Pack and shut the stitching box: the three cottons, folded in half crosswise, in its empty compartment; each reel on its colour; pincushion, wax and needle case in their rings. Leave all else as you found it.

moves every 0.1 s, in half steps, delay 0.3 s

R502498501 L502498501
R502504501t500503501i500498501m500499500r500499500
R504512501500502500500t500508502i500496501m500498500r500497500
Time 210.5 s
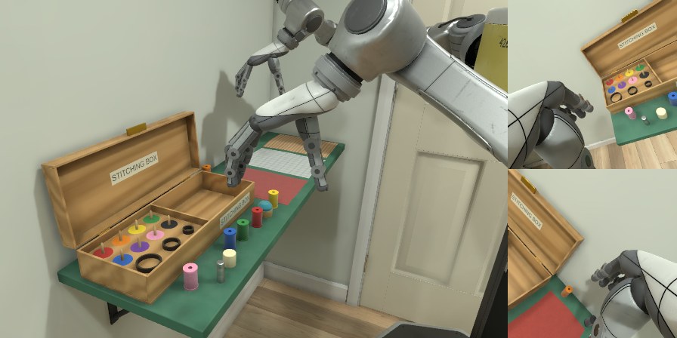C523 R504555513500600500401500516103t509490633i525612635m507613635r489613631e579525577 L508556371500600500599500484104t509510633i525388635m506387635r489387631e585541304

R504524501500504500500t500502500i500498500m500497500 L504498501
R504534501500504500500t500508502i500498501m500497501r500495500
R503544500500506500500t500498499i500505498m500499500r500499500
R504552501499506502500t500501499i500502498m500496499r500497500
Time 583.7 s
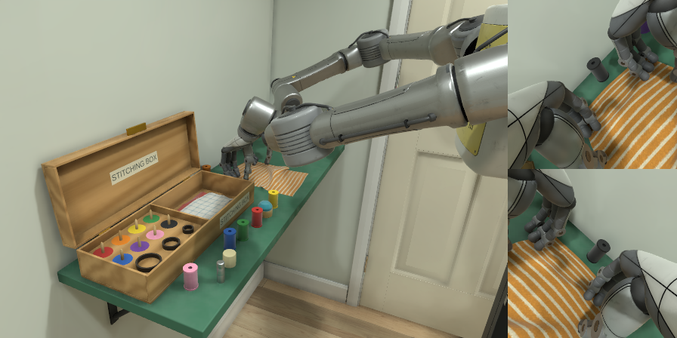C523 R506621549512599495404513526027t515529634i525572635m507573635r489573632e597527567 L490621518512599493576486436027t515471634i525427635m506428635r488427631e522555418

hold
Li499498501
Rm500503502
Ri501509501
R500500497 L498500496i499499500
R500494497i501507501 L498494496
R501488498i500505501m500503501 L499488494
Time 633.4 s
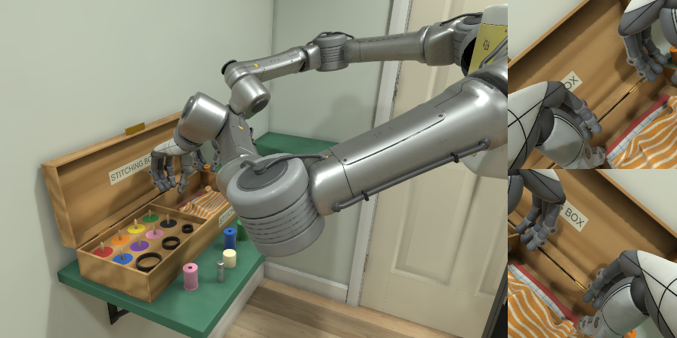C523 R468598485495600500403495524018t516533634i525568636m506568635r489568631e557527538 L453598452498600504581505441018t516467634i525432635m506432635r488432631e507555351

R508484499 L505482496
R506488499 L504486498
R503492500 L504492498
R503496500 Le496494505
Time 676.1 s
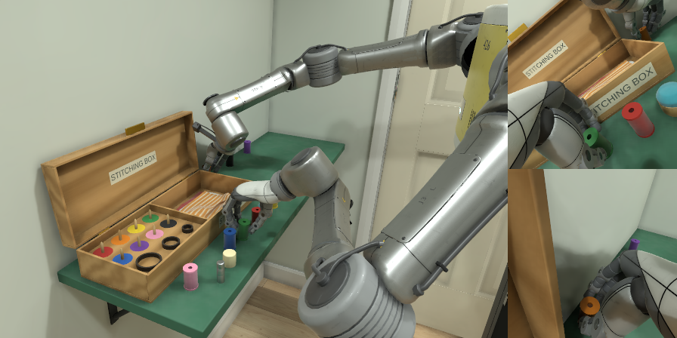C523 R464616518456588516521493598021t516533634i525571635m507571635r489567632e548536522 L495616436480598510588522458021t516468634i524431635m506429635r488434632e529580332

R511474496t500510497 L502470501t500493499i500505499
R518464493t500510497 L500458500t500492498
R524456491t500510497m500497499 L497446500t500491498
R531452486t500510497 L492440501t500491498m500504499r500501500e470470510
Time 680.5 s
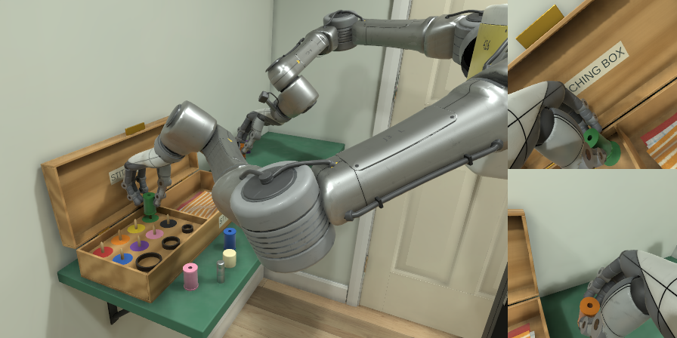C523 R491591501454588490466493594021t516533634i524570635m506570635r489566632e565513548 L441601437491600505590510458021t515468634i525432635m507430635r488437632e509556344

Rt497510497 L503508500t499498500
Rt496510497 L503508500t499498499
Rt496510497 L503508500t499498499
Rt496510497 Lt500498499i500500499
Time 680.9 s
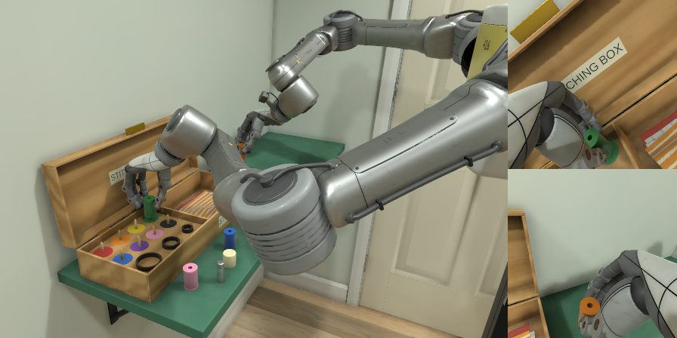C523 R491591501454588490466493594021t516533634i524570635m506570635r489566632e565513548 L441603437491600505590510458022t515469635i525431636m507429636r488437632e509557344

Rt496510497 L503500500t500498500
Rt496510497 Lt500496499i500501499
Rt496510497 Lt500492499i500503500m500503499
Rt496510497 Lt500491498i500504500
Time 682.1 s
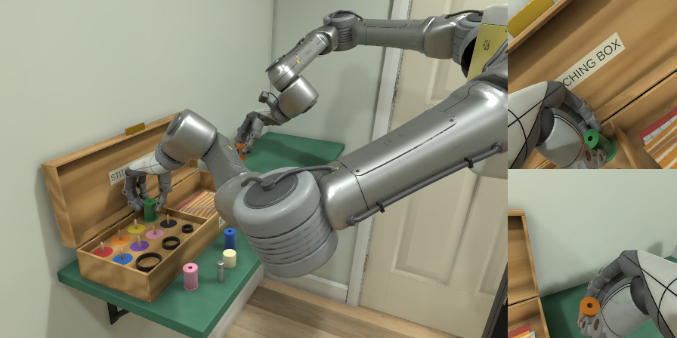C523 R491591501454588490466493594021t516533634i524570635m507570635r489566632e565513548 L441604437491600505590510458025t515470634i525430635m507428636r488435632e509558344

Rt496510497 Lm500497500r500496500
Rt496510497 Lt500501500i500499501m500499500r500494500
Rt496510497 Lr500493500
Rt496510497 Li500499500m500501499
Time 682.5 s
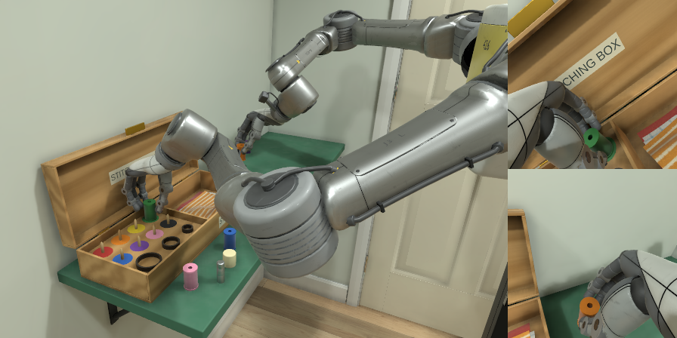C523 R491591501454588490466493594021t516533634i524570635m507570635r489566632e565513548 L441604437491600505590510458030t515473634i525427635m507425636r488432632e510558344

Rt496510497
Rt496510497
Rt496510497i500494498
Rt496510497
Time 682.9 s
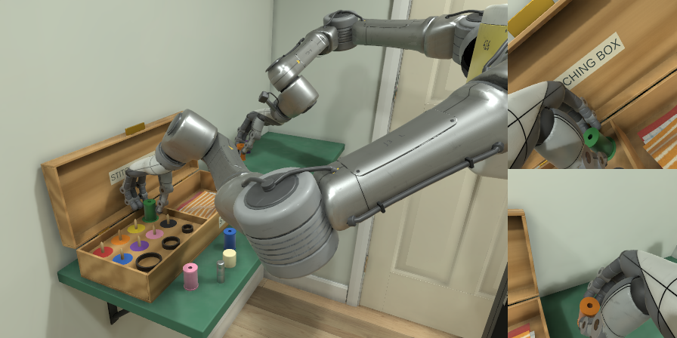C523 R491591501454588490466493594021t516532634i524570635m507570635r489566632e565513548 L441604437491600505590510458031t515473634i525426635m507426635r488425632e510558344

Rt496510497
Rt496510498i499494499 L502494501t500501500i500499500m500499500r500499500
Rt496510498 L500490500
Rt496510497 L500484500m500499500e492486504
Rt496510497 L500478500
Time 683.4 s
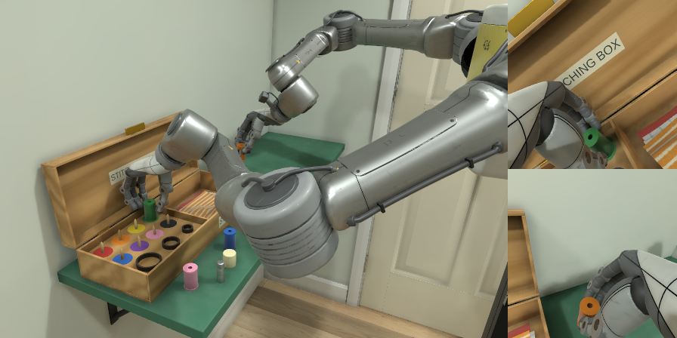C523 R491591501454588490466493594021t516532634i525570635m507570635r489566632e565513548 L441604437491600505590510458031t515473634i525426635m507426635r488425632e509558344

Rt496509497i500495498m499498499 L506470499
Rt496508498 L511462498
Rt496509498i499495499 L524460498t500501500i500499500m500499500
Rt496510497m500497499 L544468501
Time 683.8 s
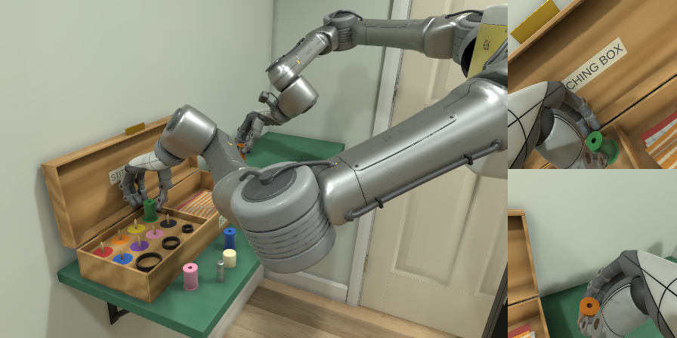C523 R491591501454588490466493594021t516532634i525570635m507570635r489566632e565513548 L441601437491600505590510458032t515474634i525425635m507425635r488424632e508555343

Rt497510497i499494499 L558480506497500500500t500501500i500498500m500499500r500499500
Rt496510497r500499500 L564490511496502502500t500501500
Rt496510497 L568498517493504502500
Rt496510497 L569504518489504504500e499506514
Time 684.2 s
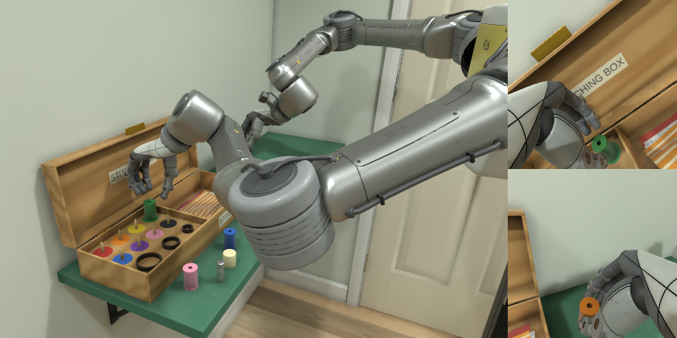C523 R491591501454588490466493594021t516533634i525570635m507570635r489566632e565513548 L447594437491599505590510458034t514474634i525424635m507424635r488424632e509554341

Rt496510497 L568506519486506505500t500501500m500499500
Rt496510497 L568504519489506504500
Rt496510497 L570504521489506504500
Rt496510497 L568504519488506506500
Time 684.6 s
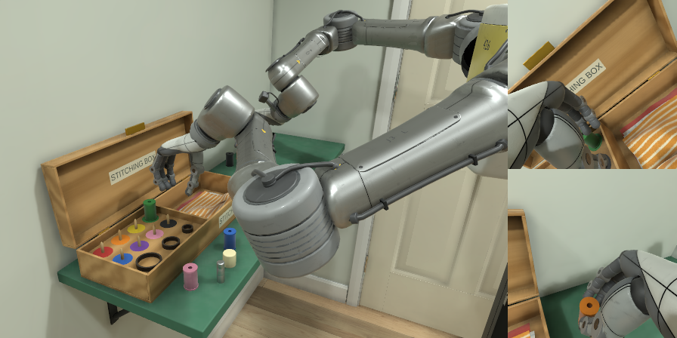C523 R491591501454588490466493594021t516533634i525570635m507570635r489565632e565513548 L461594440488599499589511455035t514475634i525423635m507423635r488423632e509556342

Rt496510497i499493498 L567502518486506505500r500499500
Rt496510497 L568504519488506503500
Rt496510497 L568504519489506504500e496508538
Rt496510497 L567504518488506506500e495506539
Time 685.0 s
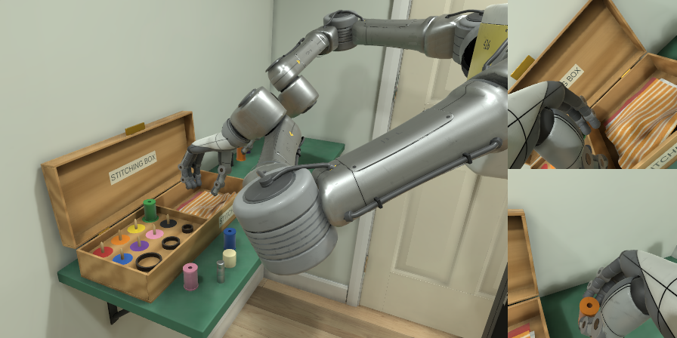C523 R491591501454588490466493594021t516533634i525570635m507570635r489565632e564513548 L475595444483598492586511450037t514476634i525423635m507423635r488423632e509559348

Rt496510497 L567504518488506506500t500501500i500499500m500499500e498510542
Rt496510497 L567506518489506504500e502514544
Rt496510497 L561516516490504503500e505518539
Rt496510497 L549532512493502502500e513524530
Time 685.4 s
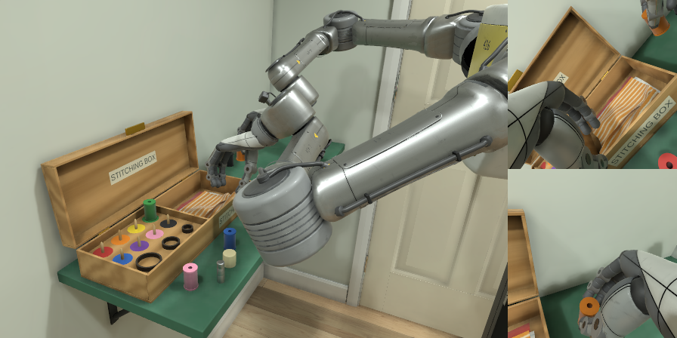C523 R491591501454588490466493594021t516532634i525570635m507570635r489565632e564513548 L489596448479596484583510446037t514476634i525423635m507423635r488422632e509561355

Rt496510497 L537548508e517528518
Rt496510497 L526558505
Rt496510497 L519556502
Rt496510497 L508550499
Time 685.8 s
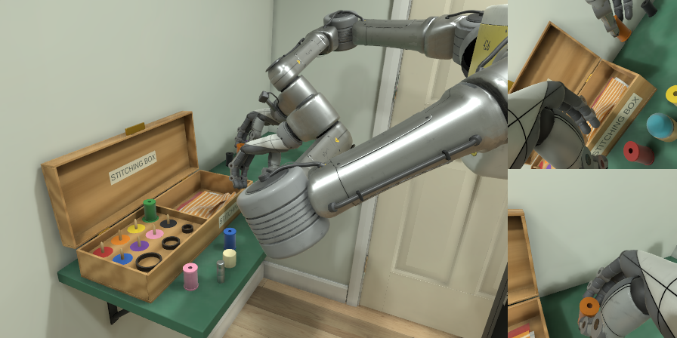C523 R491591501454588490466493594021t516532634i525570635m507570635r489565632e564513548 L501601451475595480582509443038t514476634i525422635m507422635r488422632e511566362

Rt496510497 L503538500
Rt496510497 L501526498
Rt496510497 L503514500
Rt496510497 L501504498
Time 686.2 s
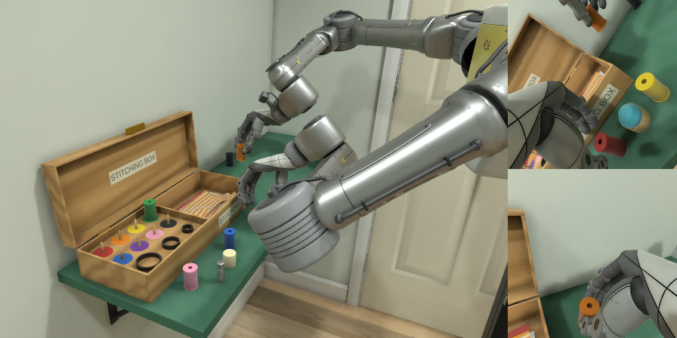C523 R491591501454588490466493594021t516532634i525570635m507570635r489565632e564513548 L503613451476595479582508443038t514476634i525422635m507422635r488422632e515572361

Rt496510497
Rt496510497
Rt496510497
Rt496510497
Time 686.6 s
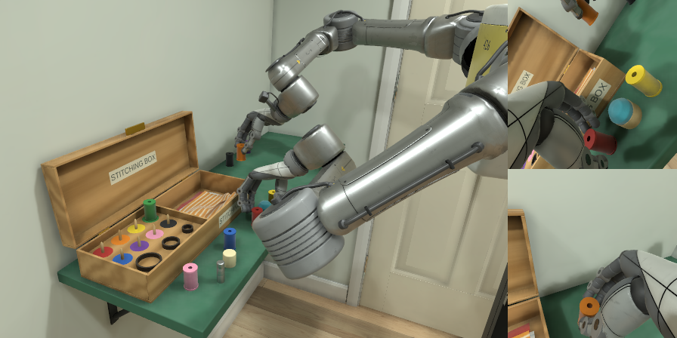C523 R491591501454588490466493594021t516532634i525570635m507570635r489565632e565513548 L503615451476595480582508443038t514476634i525422635m507422635r488422632e516573361

Rt496510497 Lt500498500i500501500m500502500r500502500
Rt496510497 Lt500497500m500501500
Rt496510497 L503498500t501493499i499503500m500502500r500503500
Rt496510497 Lt500498500i500502500m500503500
Rt496510497 Lt500499500i499500500m500501500
Rt496510497 Lt500495499i500502499m500502499
Rt496510497 Lt500499500i500502500m500503500r500502500
Rt496510497 Lt500497500i500503500m500504500r500505500
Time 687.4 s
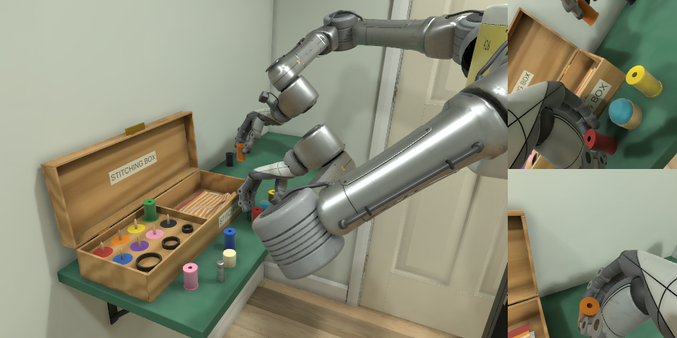C523 R491591501454588490466493594021t516532634i525570635m507570635r489565632e564513548 L504615451476595480582509443031t515472634i525425635m507425635r488425632e516573361

Rt496510497 Lm500504501
Rt496510497 Li500503500m500504500
Rt496510497 Lt500502501i500503501m500500499
Rt496510497 Lt500501500i500500501m500501499r500501500
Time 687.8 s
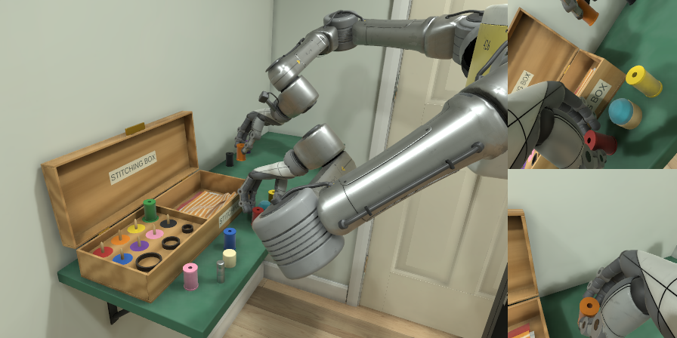C523 R491591501454588490466493594021t516532634i525570635m507570635r489565632e564513548 L504615451476595480582509443025t515469634i525427635m507428635r488429632e516573361

Rt496510497 Lt500495499i500500499m500502500r500503500
Rt496510497 Lt501490498i500503499m500505500r501500500
Rt496510497 Lt501488497i500505499m500506499r500503500
Rt496510497 Lt500490497
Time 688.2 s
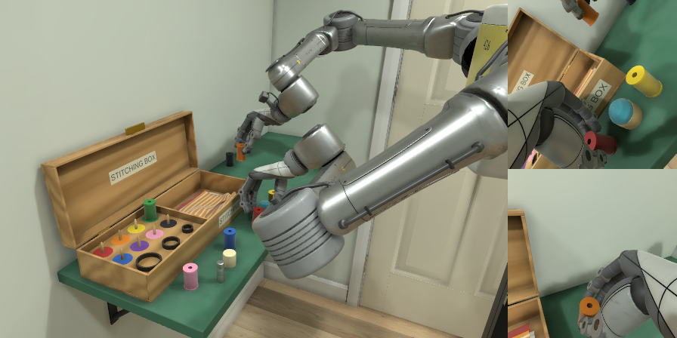C523 R491591501454588490466493594021t516532634i525570635m507570635r489565632e564513548 L504615451476595480582509443025t515470634i525429636m507429635r488431632e516573361

Rt496510497 Lt500492498m500507497r500503500
Rt496510497 Lt500495499i499502499
Rt496510497 Lt500495499
Rt496510498m500498500 Lt500494499i500501500
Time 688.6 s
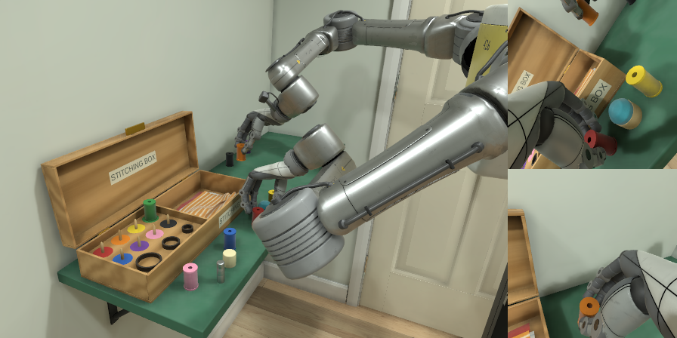C523 R491591501454588490466493594021t516532634i525570635m507570635r489565632e564513548 L504615451476595480582508443020t516467634i525431635m507429636r488434632e516573361

Rt496510498 Lt500493499m500505499
Rt496510497 Lt500493499
Rt496510497 Lt500494499
Rt497509497i499494498 L501500498t500496499i500500499m499505498
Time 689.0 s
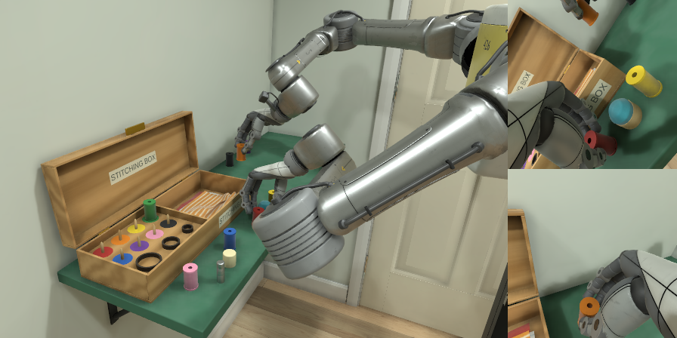C523 R491591501454588490466493594021t516532634i525570635m507570635r489565632e564513548 L504615451476595480582508443021t515468634i525431635m507430635r489435632e516573361

Rt497508498 Lt500497499i500499500
Rt497508498 Lt500497499
Rt497510497 Lt500497499
Rt497511497 Lt500496499
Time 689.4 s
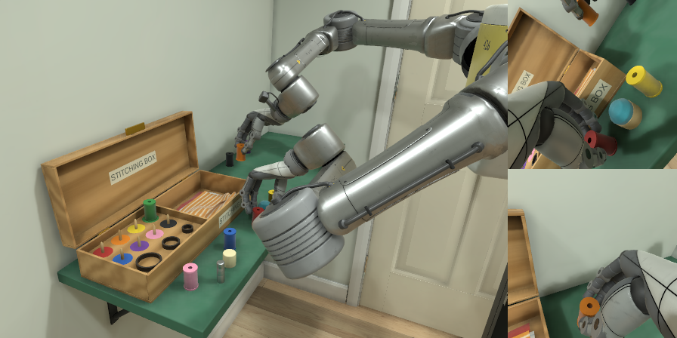C523 R491591501454588490466493594021t516532634i525570635m507570635r489565632e564513548 L504615451476595480582508443021t515468634i525431635m506430636r489435632e516573361

Rt497511497i499494499 Lt500495499i500501500
Rt497511497m500497499 Lt500492498i499503499m500505498
Rt497511497i499493498 Lt500492498
Rt497510497 Lt500491498i500503499m500506498r500501500
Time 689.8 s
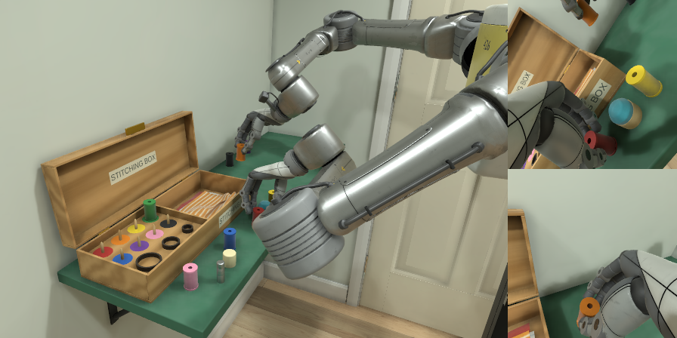C523 R491591501454588490466493594021t516532634i525570635m507570635r489565632e564513548 L504615451476595480582508443022t515468634i525430635m506430636r489435632e516573361

Rt497509498m500498499 Lt500491498
Rt497509498i500494499 Lt500493498i500501500
Rt497510497 Lt499493498
Rt497510497 Lt499493499
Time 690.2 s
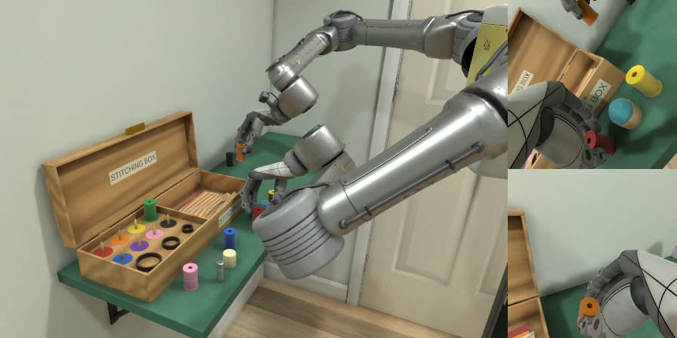C523 R491591501454588490466493594021t516532634i525570635m507570635r489565632e564513548 L504615451476595479582508443021t516468634i525431635m506430636r489435632e516573361

Rt497508498i499495499 L501494498t499493499
Rt497507498 L501484498t499493498e490488503
Rt497507498 L501468498t499493498
Rt497507499 L501454498t499493498
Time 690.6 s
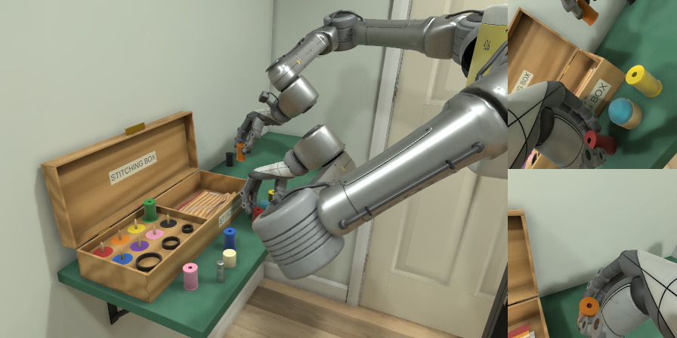C523 R491591501454588490466493594021t516532634i526570636m507570635r489565632e564513548 L504615451476595479582508443021t516468634i525431635m506430636r489436632e516573361

Rt498507499i499496499m500499500 L496444495t499493498
Rt498507499 L490438487t499493498
Rt498505499 L480436480t499493499e479462484
Rt499504499i500497499 L473442472t499493499
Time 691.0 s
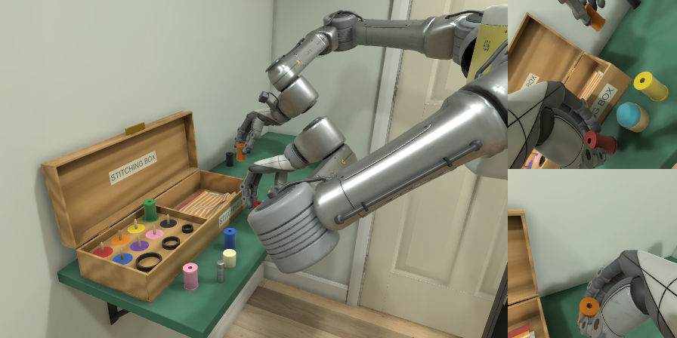C523 R491591501454588490466493594022t515532634i525570636m507570635r489565632e565513548 L503608451476595480582509443021t516468634i525431635m506430636r489436632e513569361

Rt499503499i500498499m500499500 L466452469498502499500t499493499
Rt499503499 L457468464498504499500t499493498
Rt499503499i500499500 L449480461500504500500t499492498
Rt499502499m500500499 L444492458500504500500t499491497i500502499m500507497
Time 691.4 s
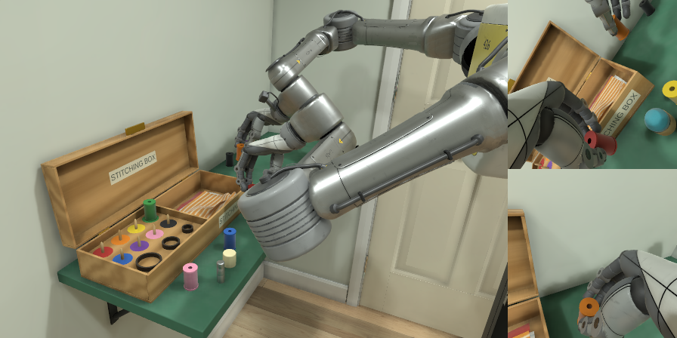C523 R491591501454588490466493594022t515531635i525570636m507570635r489565632e564513548 L498596447476595480582509443021t515468635i525431635m506430636r489436632e509561356

Rt500503499 L443498459500506500500t499490497i500503499e498470440
Rt500504499i499498499 L442498458500506500500t499490497
Rt500508498i499496499m500498500 L442498458500506500500t499490497
Rt500512497i499493498m500497500 L442498458500506500500t498490497
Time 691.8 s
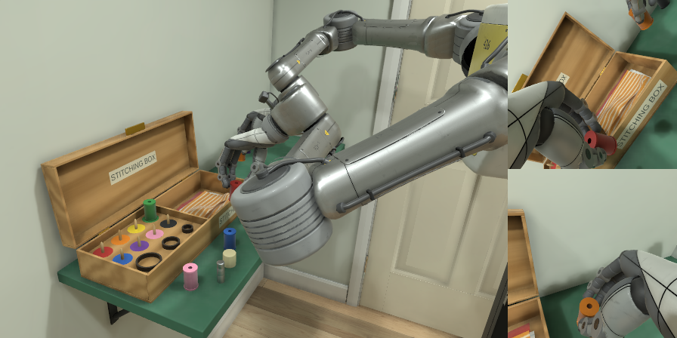C523 R491591501454588490466493594023t515531634i525571636m507570635r489565632e565513548 L487593439476595480580507440020t516468634i525431635m506430635r489436632e508555344

Rt500512497 L442498458501506498500t498490497
Rt500511497 L442498458501506498500t498490497
Rt500509498 L442498458500506500500t498490498
Rt500508498 L442498458502506501500t498490498e507472465
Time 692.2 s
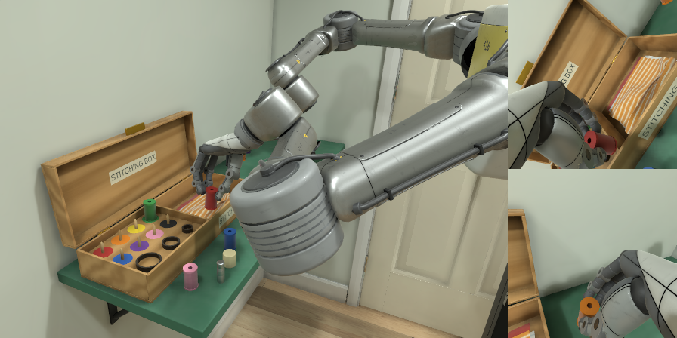C523 R491591501454588490466493594021t516533634i525570635m507570635r489565632e565513548 L474593430476595480577507436020t516468634i525432635m506430635r489436632e509550333

Rt499508498i499494499 L443498459502506501500t498490497
Rt499507498i499495499 L443498459500506500500t498489497
Rt499506499m500498499 L443498459500506500500t498490497
Rt499505499i500496499 L442496458500506500500t498490497
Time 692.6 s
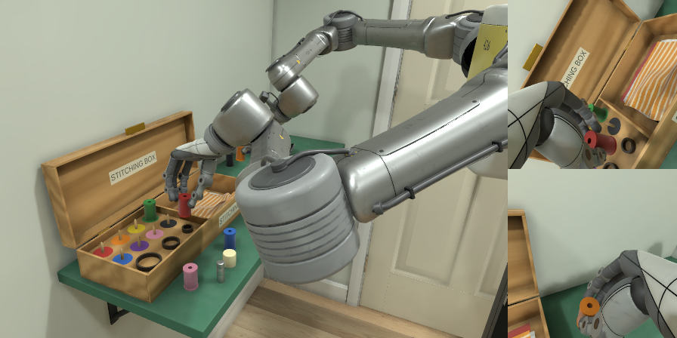C523 R491591501454588490466493594021t516533634i525570635m507570635r489565632e564513548 L461593421475595482574506433020t516468634i525432635m506430635r489436632e511544325

Rt499505499m500499499 L443496459500506500500t498490497
Rt499504499i500497499 L442498461502506501500t498490497
Rt499504499 L441502465502506501500t498490497
Rt499504499m500499500 L437504470t498490497
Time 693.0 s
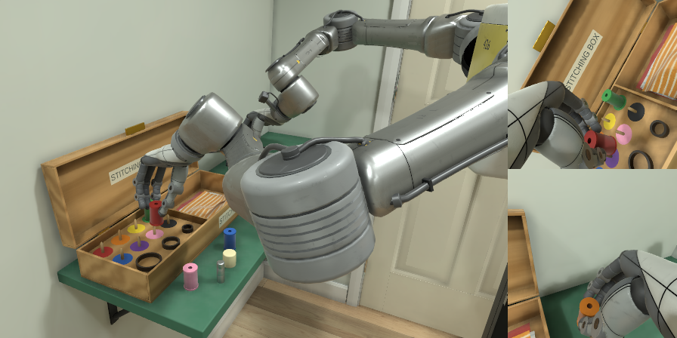C523 R491591501454588490466493594022t515532634i525570636m507570635r489565632e564513548 L448593412475595483571505430020t516468634i525432635m506430635r489436632e512539320

Rt499506498 L441506478t498490497m501507497
Rt500507498i499496499 L450506487500500500500t497490498
Rt500507498m500498499 L463504492t497490498
Rt500509498i499494499m500497499 L476502495t497490498
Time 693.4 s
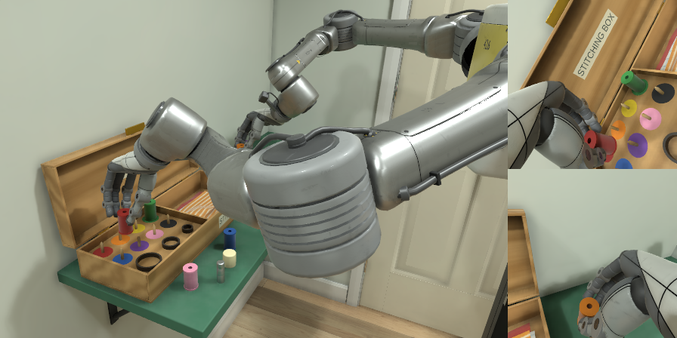C523 R491591501454588490466493594022t515532634i525570635m507570635r489565632e564513548 L434594405475595484568506427020t516468634i525432635m506430635r489436632e511538321

Rt500510497i499493498 L487500497t498489497m499507498
Rt500511497 Lt497493498i500500501m499506499
Rt500510497 Lt497493498
Rt500510497 Lt497493498i499501500m500506498
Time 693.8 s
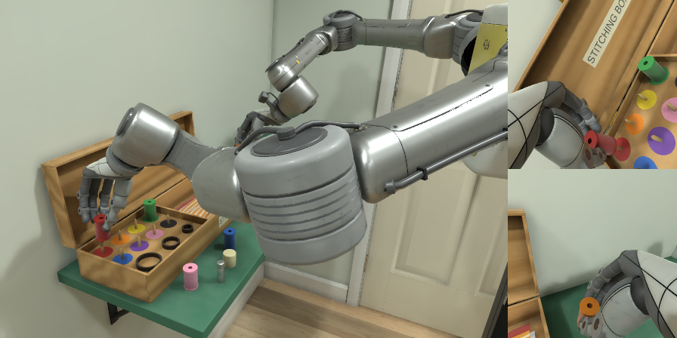C523 R491591501454588490466493594021t516532634i525570636m507570635r489565632e564513548 L427595404475596484568505427021t515468634i525432634m507430635r489436632e510537323

Rt500510497 Lt497493498
Rt500511497 Lt497493498
Rt499511497 Lt497493498
Rt499511497 L504496501t497492498
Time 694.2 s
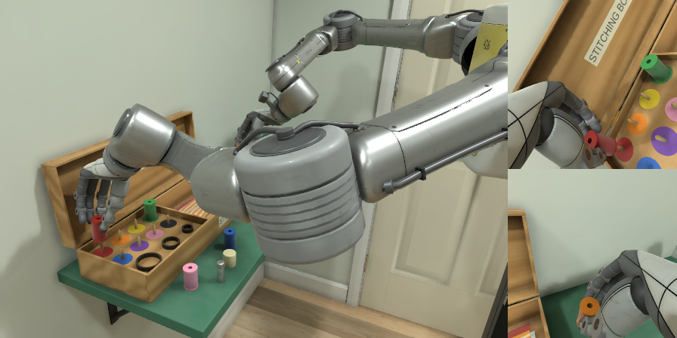C523 R491591501454588490466493594021t516533634i525570635m507570635r489565632e564513548 L426595404475596484568506427021t515468634i525431635m507430636r489436632e510538323

Rt499511497m500497499 Lt497492498
Rt499511497 Lt497492498
Rt499511497 Lt497492498
Rt499511497 Lt497492498
Rt499511497 L502498501t497492498
Rt499511497 L502500501t497493498
Rt499511497 L502504501500500497500t497493498e492494511
Rt499511497 L502506501t497492498
Rt499511497 L500506503500500497500t497492498
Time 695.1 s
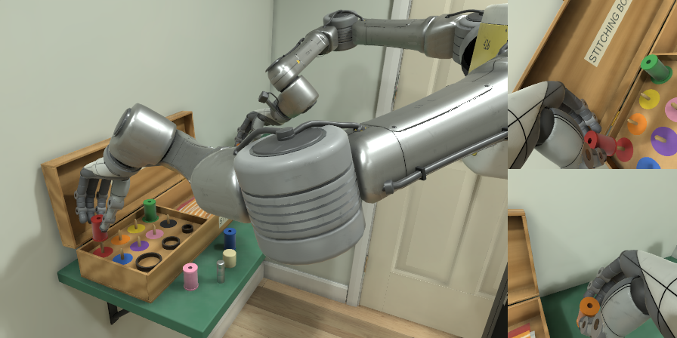C523 R491591501454588490466493594021t516533634i525570635m507570635r489565632e564513548 L426595404475596484568506427021t515468634i524431635m507430636r489436632e510538323

Rt499511498 L503508502t497492498
Rt499511498 L503508500t497492498
Rt499511497 L503508500t497492498
Rt499509497 L503508500t497492498
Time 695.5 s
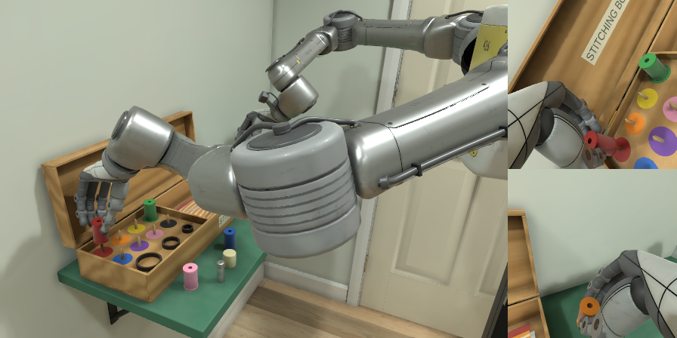C523 R491591501454588490466493594021t516533634i525570635m507570635r489565632e565513548 L426597404477596484568504427021t515468634i524431635m507430636r489436632e509537324

Rt499507498i500495499 L502508501t497492498
Rt498506498i500496499m500498499 L502508501t497492498
Rt499507498 L503506502t497492498
Rt499507499 L504506501t497492498
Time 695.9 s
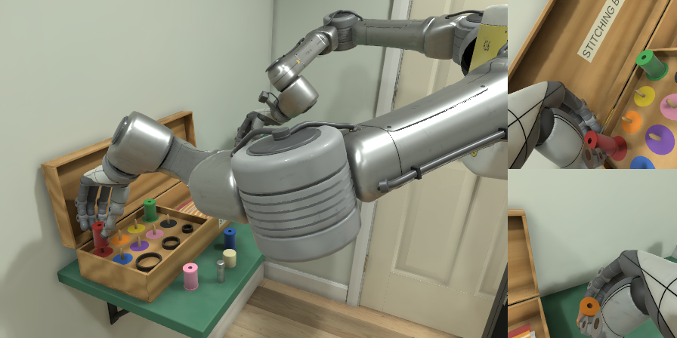C523 R491591501454588490466493594021t516532634i525570635m507570635r489565632e565513548 L426600404477596484568504427021t515468634i524431635m507430636r489436632e509538325

Rt499509498i499494499 L503508500t497492498
Rt499510497m499497499 L503508500t497493498
Rt499509498 L503508500t497493498
Rt499507498i499495498m500498499 L503508500t497492498i501500500
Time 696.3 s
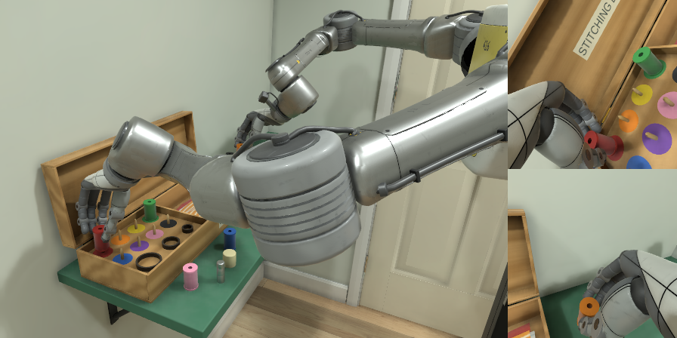C523 R491591501454588490466493594021t516532634i525570635m507570635r489565632e565513548 L426602404477596484568504427021t515468634i524431635m507430636r489436632e509540325

Rt498506499m500498500 Lt497492498
Rt498505499i500496499m500499500 Lt497493498
Rt498507498 Lt497493498
Rt498507498 Lt497492498
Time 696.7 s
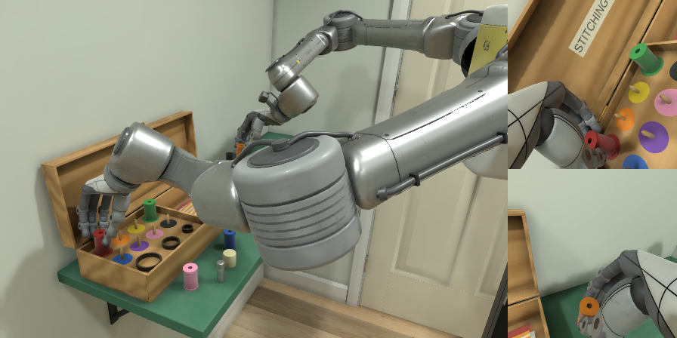C523 R491591501454588490466493594021t515532634i525570635m507570635r489565632e565513548 L426604404477596484568504427021t515468634i525431635m507430636r489436632e510541325

Rt498508498m500498499 Lt498494498m500505498
Rt499511497i499493498m500497499 Lt499498500m500502500
Rt499511497 Lt500501500m500499500
Rt499511497m500497499 Li500499500r500499500
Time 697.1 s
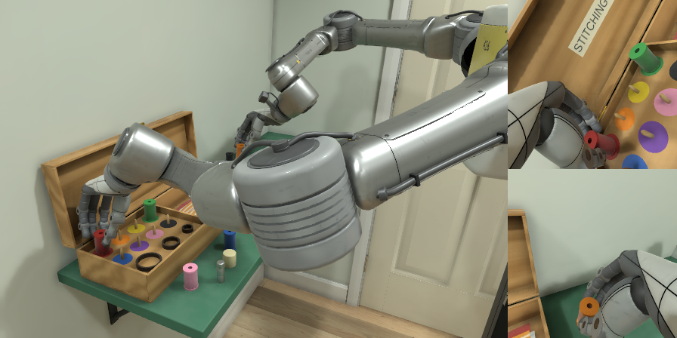C523 R491591501454588490466493594021t516532634i525570636m506570635r489565632e565513548 L426604404477596484568504427021t515468634i525431635m507430636r489436632e510541325

Rt499511497i499493498 L502496501t500501500i500498500r500498500
Rt499511497 Lt500501500i500498500m500499500r500498500
Rt499511497 Lt500503500i500496500m500497500r500496500
Rt499511497 Lt499504500i500495500m500495500r500494500
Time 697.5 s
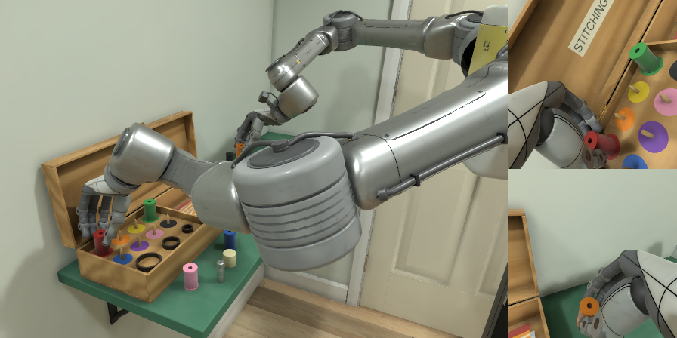C523 R491591501454588490466493594021t516533634i525570635m507570635r489565632e565513548 L426604404477596484568504427024t515470634i525430635m507429636r489435632e510541325

Rt499511497 Lm500497500r500491500
Rt499511497 Lm500499499
Rt499511497
Rt499511497
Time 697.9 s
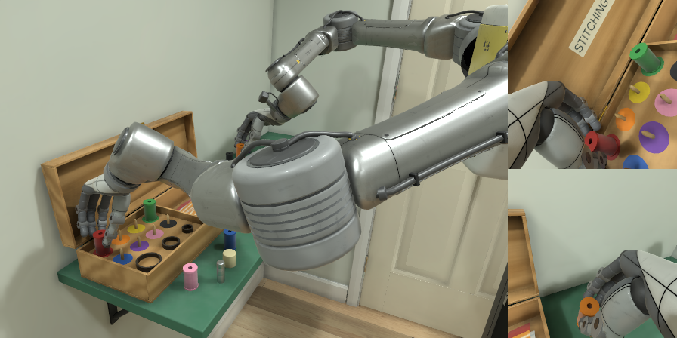C523 R491591501454588490466493594021t516533634i525570635m507570635r489565632e565513548 L426604404477596484568504427033t515474634i525425635m507424636r489428632e510541325

R503498500t499511497
R499498492500498500500t499511497 L503488500
R492498481500496500500t499511497 L504476501
R486498469500492500500t498511497 L506462499
R482498458500490500500t498511497 L510456497
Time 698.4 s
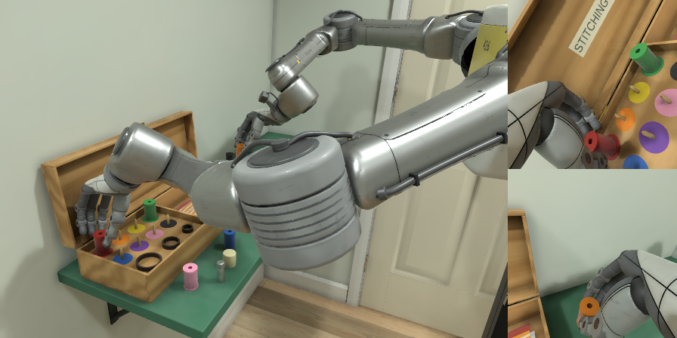C523 R491591501454588490466493594021t516533634i525570635m507570635r489565632e564513548 L426603404477596484568504427033t514474634i525425635m507425635r489424632e510540325

R474496448500488500500t498511497 L524458488
R471496443500488497500t498511497 L539468475
R471496440500488497500t498511497 L550478468501500498500
R470496437500486500500t498511497 L555486464
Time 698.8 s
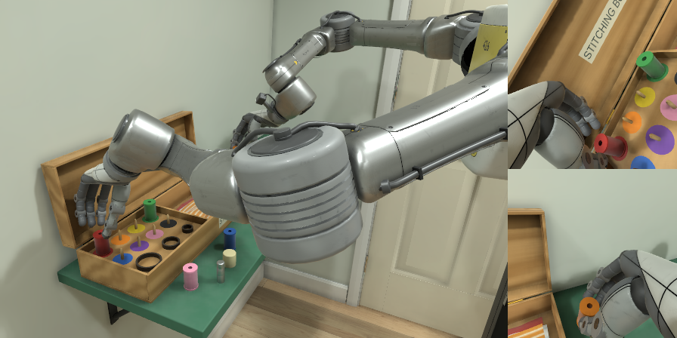C523 R487591493455589487461493592021t516533634i525570635m507570635r489565632e559514543 L427596403477596484568504427033t514474634i525424635m507425635r489424632e510536322

R472496438500486500500t498511497 L553494457502498497500
R471496440498488499500t498511497 L548500451505496496500t500501500i500499500m500499500r500499500e532482451
R469496441498488499500t498511497 L543504447506494495500
R469498441498486499500t498511497 L541506446508492493500m500499500
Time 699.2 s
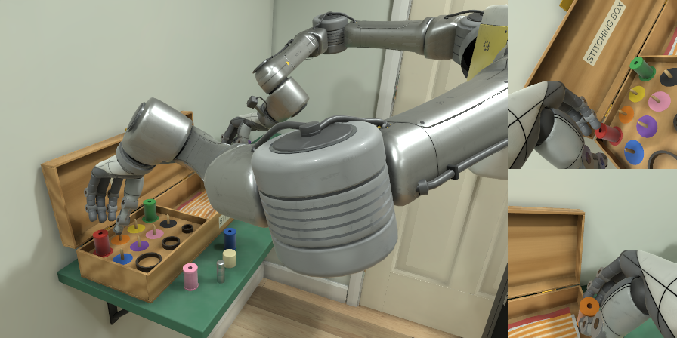C523 R481591480458589483452494587021t516533634i525570635m507570635r489565632e552515534 L438592396477596484568505427033t514474634i525424635m507425635r489424632e516533311

R472498441500486500500t498511497 L541506443509492494500
R472496441500486500500t498511497 L540504445509494494500t500501500m500499500r500499500
R471496440498488499500t498511497 L541506443508492493500
R471496440498488499500t498511497 L541506443508492493500t500501500i500499500
